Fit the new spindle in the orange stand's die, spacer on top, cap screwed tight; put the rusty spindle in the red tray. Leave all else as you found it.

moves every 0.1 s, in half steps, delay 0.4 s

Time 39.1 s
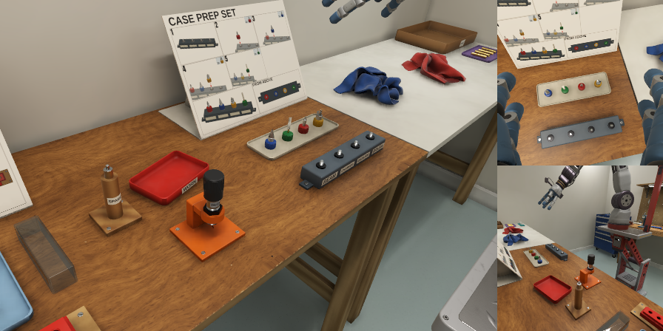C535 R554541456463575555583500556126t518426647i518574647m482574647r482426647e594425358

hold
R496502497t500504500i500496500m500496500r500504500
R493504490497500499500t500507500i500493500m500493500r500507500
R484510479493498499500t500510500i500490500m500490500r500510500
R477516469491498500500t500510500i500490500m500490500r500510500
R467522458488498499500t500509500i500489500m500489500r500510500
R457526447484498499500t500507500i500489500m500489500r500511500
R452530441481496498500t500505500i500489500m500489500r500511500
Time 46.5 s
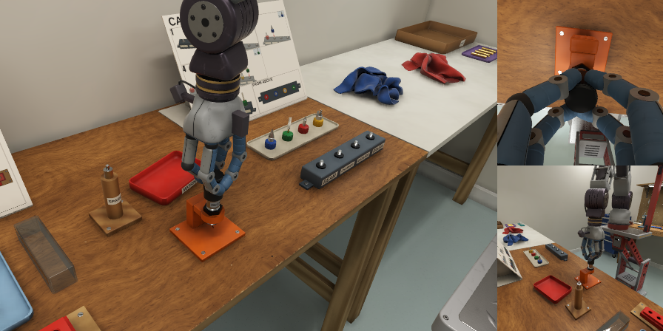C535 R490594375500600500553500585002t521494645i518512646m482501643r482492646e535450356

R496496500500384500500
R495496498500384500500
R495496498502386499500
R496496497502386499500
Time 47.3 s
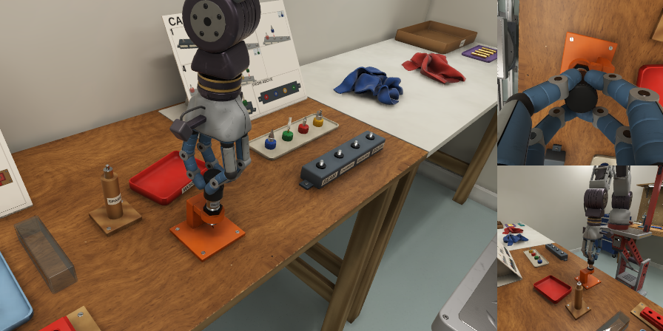C535 R490594376500600500410500544002t521494645i518512646m482501643r482493646e536450356

R499496494502384499500
R499496494502384499500
R500496496502386499500
R502496495503386501500
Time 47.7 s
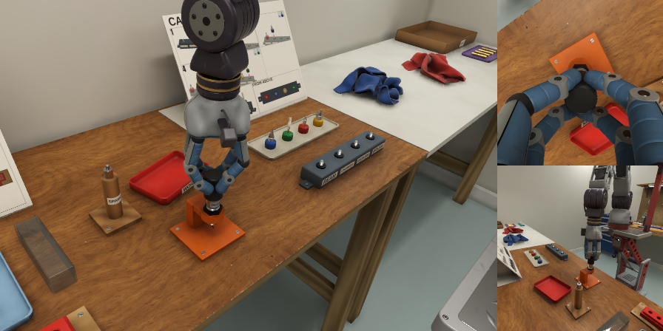C535 R490594376500600500407500463002t521494645i518512646m482501642r482492646e535450357

R502496495501384502500
R502496495501384502500
R503496496503384501500
R503496496503384501500
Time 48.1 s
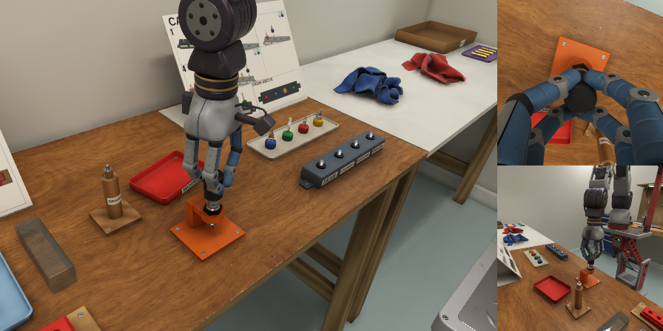C535 R489594376501600500465500406002t521494645i518512646m482501642r482492646e535450356

R501496497500392500500
R502496499500432500500
R502496499499474503500
Rt497515491i500471484m500483489r500527484
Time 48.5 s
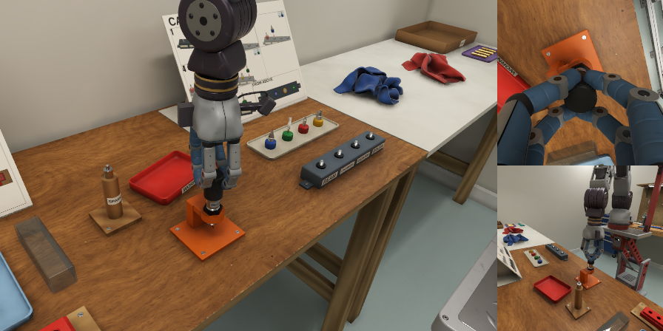C535 R489594376500600500547500412002t521494645i518512646m482501642r482492646e535450356

Rt497517490i500468482m500480488r500530482
R502498499500500500500t498517490i500469482m500481488r500529482
Rt498510494i500477488m500489493r500520488
Rt498496499i500495497m500506501r500502497
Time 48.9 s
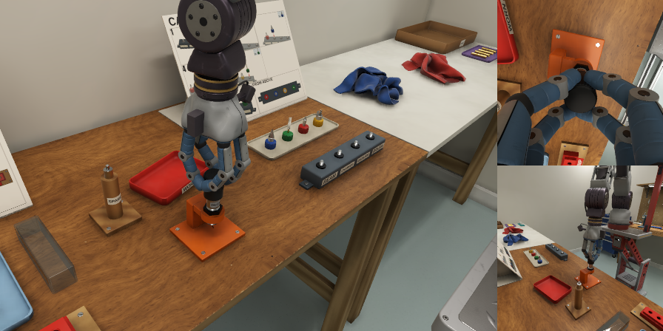C535 R489594375500600500584500446002t521494645i518512646m482501642r482492646e535450356

R500496500t498487501i500508500m500519504r500489500
Rt498486502i500510501m500522505r500487501
R500496500498506501500t498487502i500510501m500524505r500485502
R503498501498518501500t499494501i500507500m500522503r500493501
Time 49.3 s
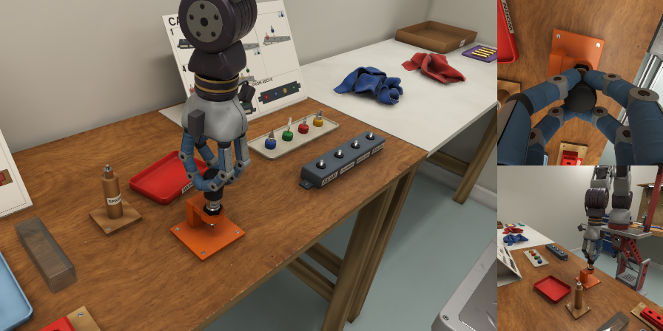C535 R489594375500600501584500446002t521494645i518512646m482501642r482492646e535450356

R501502502500554500500t499499500i500502500m500506501
R500500500500590500500t500502500i500499500m500498500
R499500498498610501500m500494500
R500500500498614501500
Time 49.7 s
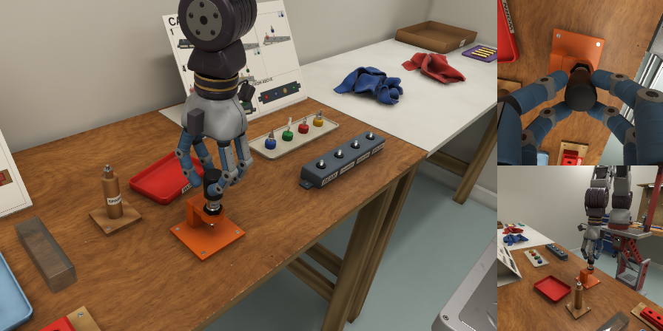C535 R489593375500600500583500445025t519479647i518520647m482518646r482481646e536450356

R500500500498614501500
R500500500500612500500
R500500500500612500500
R500500500498614501500
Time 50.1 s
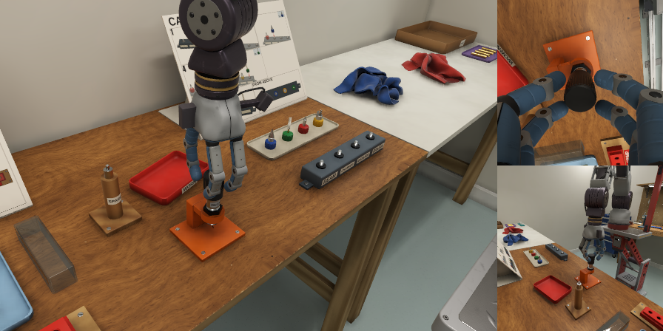C535 R489593375500600500541500409027t518479647i518522647m482523647r482478647e536450356

R500500500498614501500
R500500500498612501500
R500500500498612501500
R500500500498614501500
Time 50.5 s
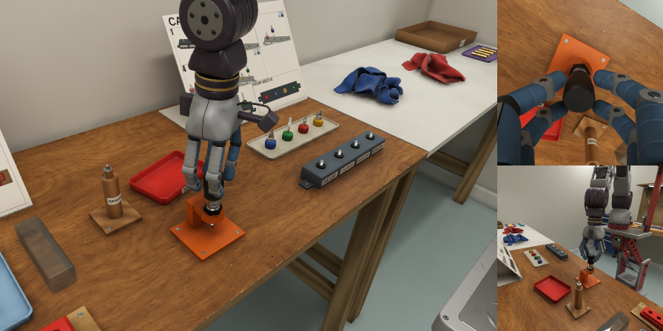C535 R489593375500600500460500408026t518479647i518521647m482521647r482478647e536450356

R500500500500614500500
R500500500500614500500
R500500500498614501500
R500500500498612501500
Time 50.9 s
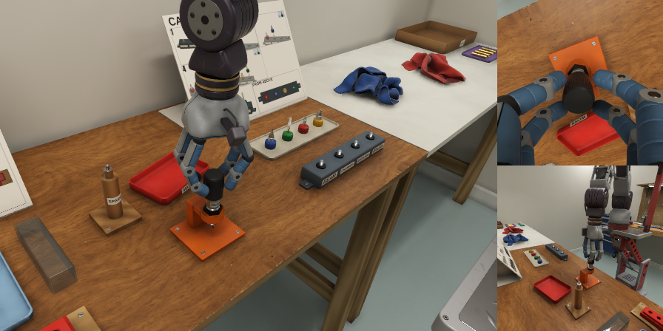C535 R489593375500600500405500467026t518479647i518521647m482521647r482478647e536450356

R500500500498612501500
R500500500498614501500
R500500500498614501500
R500500500500612500500
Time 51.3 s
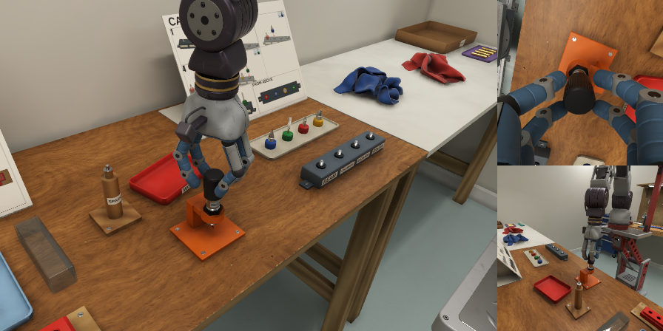C535 R489593376500600500413500548026t518479647i518521647m482521647r482478647e536450356

R500500500500612500500
R500500500498614501500
R500500500498614501500
R500500500498614501500t500502500i500498500m500497500r500502500
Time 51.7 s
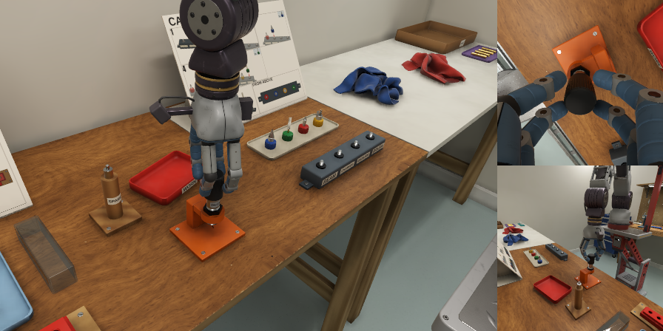C535 R489593376500600500477500597026t518479647i518521647m482521647r482478647e536450356

R499500498500612500500t500505500i500495500m500494500r500505500
R500500500500612500500t500505500i500495500
R500500500498614501500t500505500i500495500m500494500r500505500
R500500500498608501500t500505500i500495500m500494500r500505500
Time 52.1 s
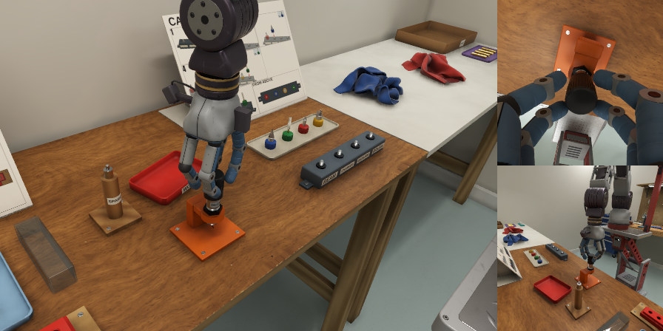C535 R489593376500600500556500583026t518479647i518521647m482521647r482478647e536450356

R500500500500576500500t500505500i500495500m500494500r500505500
R500500500500542500500t500505500i500500499m500496499r500505500
R500500500500518500500t500501500i500501500m500499499r500505500
Rr500505500
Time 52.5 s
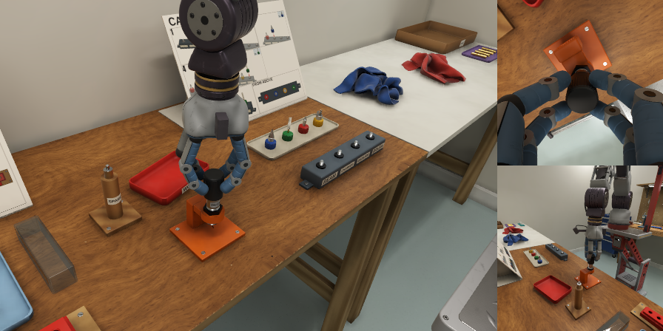C535 R489593376500600500599500515017t518484647i518517647m482516647r482483647e536450356

R499500498500496500500r500503500
R499500498500488500500t500509496i500490496m500488495r500508496
R500500500500478500500t500515494i500481492m500479491r500516492
R500500500500466500500t500519491i500474487m500473487r500523487
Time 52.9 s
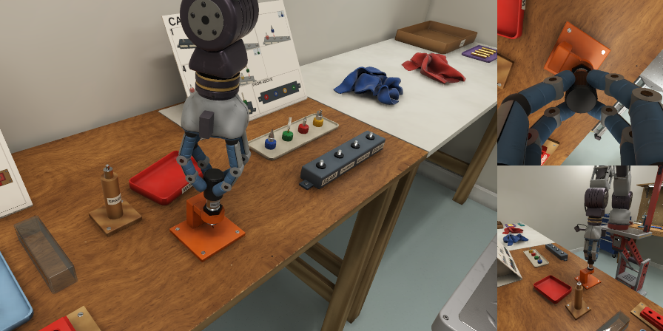C535 R489593376500600500597500477012t518488647i518515647m482513648r482488647e536450356

R500498500500436500500i500474487m500479489r500519490
R500498500500406500500m500481491r500516491
R498498501502390499500m500482491
R498498501502388499500t498515492
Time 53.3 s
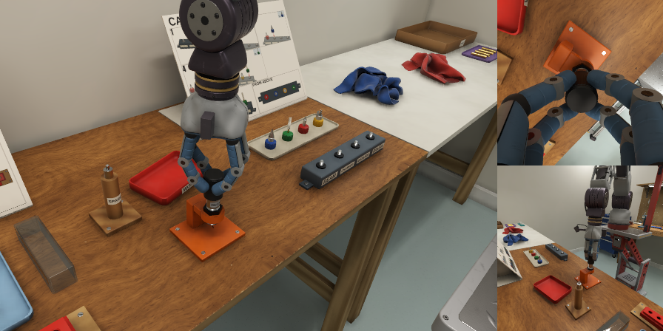C535 R489594375500600500599500485009t519490646i518515646m482509646r482493645e535450356

R498498501500386500500
R496498502500386500500i500476489m500480489r500518490
R496498502503388501500
R496498502503388501500
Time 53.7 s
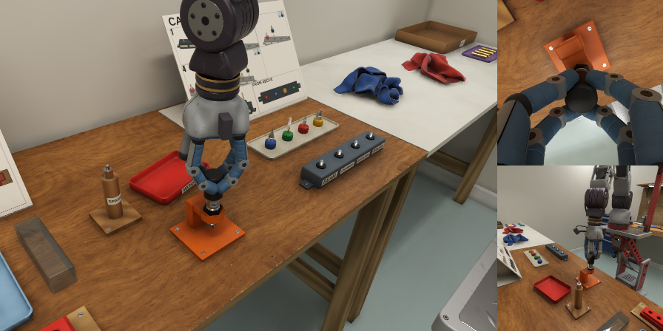C535 R490594375500600500590500544006t520492646i518514646m482507645r482495644e535450356

R496498502500386500500
R495498503500386500500
R494498501501388502500
R494498501501388502500
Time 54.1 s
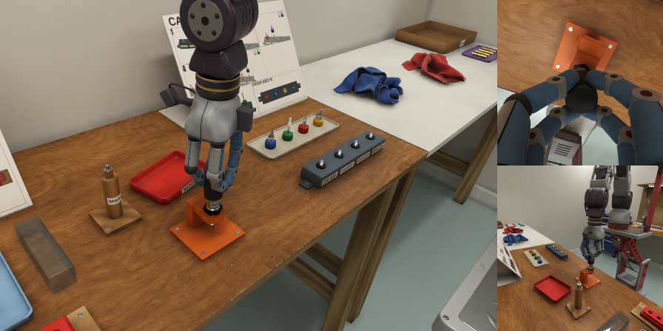C535 R490594375500600500529500596006t520492646i518513646m482507645r482495644e535450356

R493498499500386500500
R495498498502386499500
R495498498503388501500
R495498498501388502500
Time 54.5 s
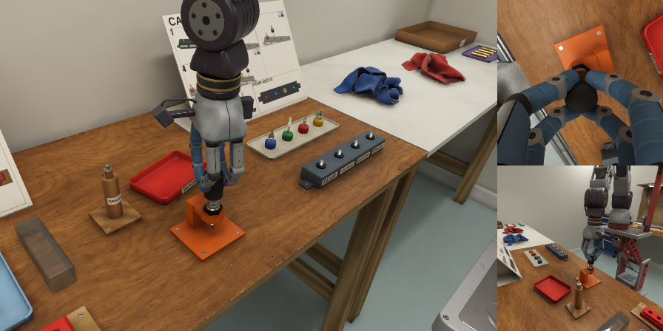C535 R490594376500600500449500586005t520492646i518513646m482506645r482495644e536450356

R496498495500386500500
R496498495500386500500
R497498495502386499500
R498498496502388499500
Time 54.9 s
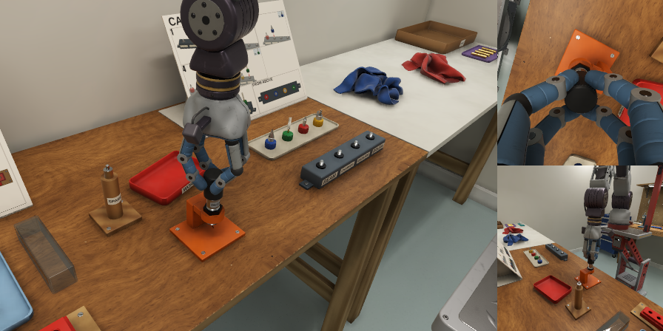C535 R490593376500600500402500521005t520492646i518513646m482506645r482494644e536450356

R498498496500388500500
R498498496500386500500
R500498496501386502500
R500498496501388502500
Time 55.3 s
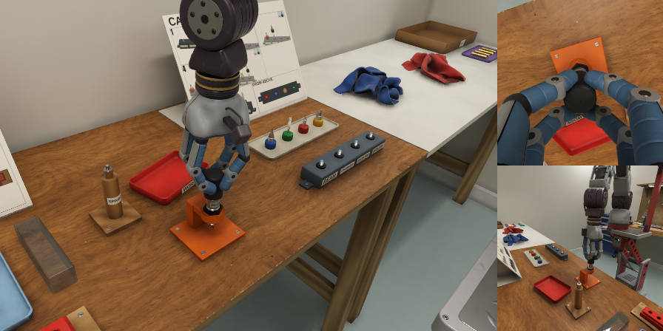C535 R489593376500600500419500442005t520491646i518512646m482505645r482494645e536450356

R499498498502388499500
R499498498502386499500
R499498498500386500500
R499498498500394500500
